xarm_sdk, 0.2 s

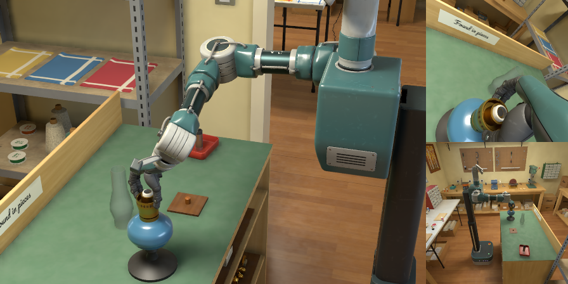R 516 95 218, 0 -1 -100, 87 -49 1, 52, tips 15 11 124, 24 78 125, 6 78 125, -10 43 55, -22 41 51. Base. Camera -16 1262 1084, 26 -83 -49, -96 -29 -1
arm.set_servo_cartesian([515.7, 95.3, 217.8, 179.5, 0.3, 60.5])
arm.set_gripper_position(457)
arm.move_thumb(15.2, 11.4, 124.3)
arm.move_index(23.9, 77.6, 125.2)
arm.move_middle(6.1, 78.4, 125.2)
arm.move_ring(-10.1, 42.6, 55.4)
arm.move_little(-22.1, 41.4, 50.6)
base.move(0.0, 0.0, 0.0)

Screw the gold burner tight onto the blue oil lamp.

arm.set_servo_cartesian([515.4, 96.1, 216.0, 179.6, 0.3, 61.8])
arm.set_gripper_position(338)
arm.move_thumb(15.6, 12.9, 124.3)
arm.move_index(23.9, 77.1, 125.2)
arm.move_middle(6.1, 78.0, 125.2)
arm.move_ring(-10.4, 42.1, 55.8)
arm.move_little(-21.7, 41.4, 50.5)
base.move(-0.1, -0.1, 0.0)
